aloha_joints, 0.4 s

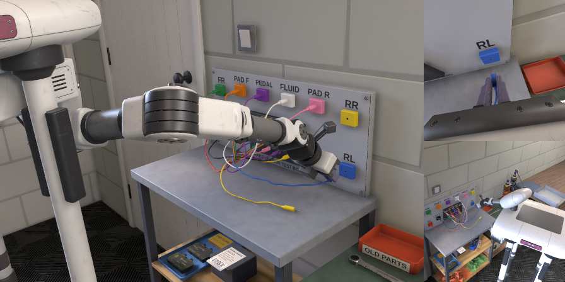R joints 100 106 -112 97 -98 24 30, 686 -491 75, 66 -25 -71, -37 -93 -1, 11. Torso joints 593. Camera -344 -784 572, 79 51 -34, 52 -85 -7
[1.737, 1.850, -1.963, 1.695, -1.707, 0.416, 0.520, 0.10, 0.593]

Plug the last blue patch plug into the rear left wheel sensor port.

[1.673, 1.823, -1.957, 1.604, -1.654, 0.436, 0.462, 0.00, 0.593]
